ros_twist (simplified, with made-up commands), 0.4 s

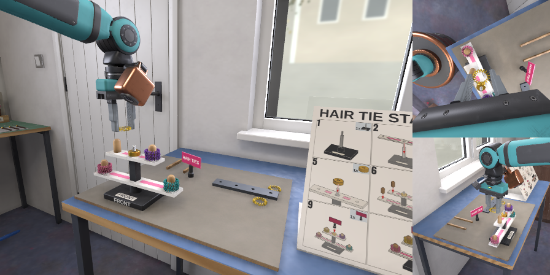R 576 -117 950, 0 0 -100, 97 -25 0, 38. Camera 124 -531 1059, 91 35 -23, 36 -93 3

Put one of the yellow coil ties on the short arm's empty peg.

twist: {linear: {x: -0.034, y: -0.001, z: -0.025}, angular: {x: 0.00, y: -0.01, z: 0.02}}
gripper: {position: 0.033}
